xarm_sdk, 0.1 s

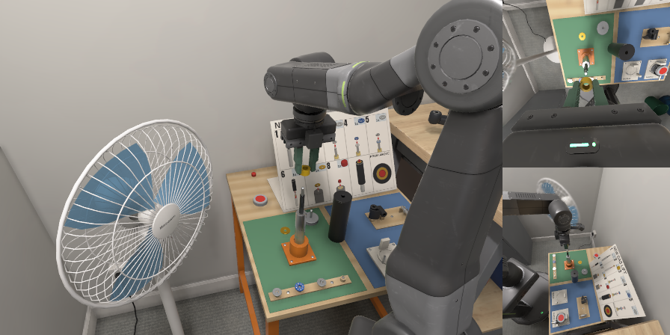R 354 -278 306, 0 0 -100, -77 -64 0, 24. Base. Camera 167 347 765, 38 -72 -58, -89 -45 -3
arm.set_servo_cartesian([354.0, -278.0, 306.0, -179.9, -0.3, -50.3])
arm.set_gripper_position(182)
base.move(0.0, 0.0, 0.0)

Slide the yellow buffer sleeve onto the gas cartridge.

arm.set_servo_cartesian([355.0, -278.0, 297.7, -179.9, -0.3, -50.3])
arm.set_gripper_position(3)
base.move(0.1, 0.0, 0.0)
